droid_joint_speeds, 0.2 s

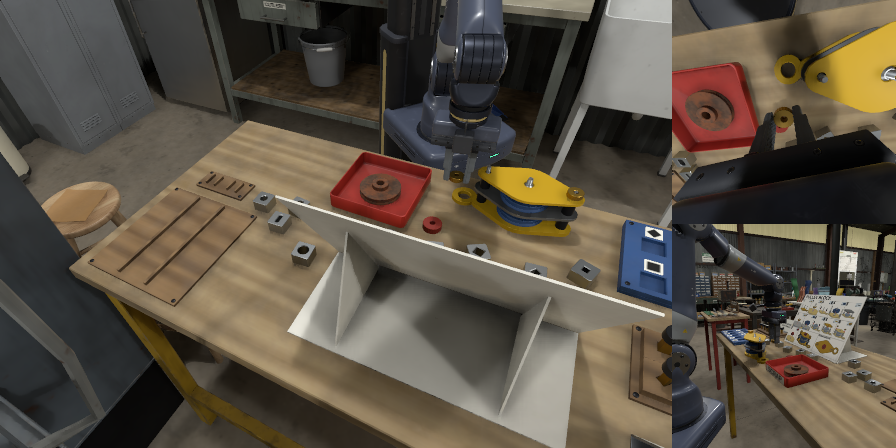R joints 31 19 92 0 68 9, 397 -207 94, 0 -1 -100, 65 76 -1, 26. Torso joints 380. Camera 916 -630 607, -67 22 -70, 36 93 -6

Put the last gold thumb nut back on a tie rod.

[-0.11, -0.13, -0.09, -0.02, 0.22, -1.98, 1.00, 0.000]
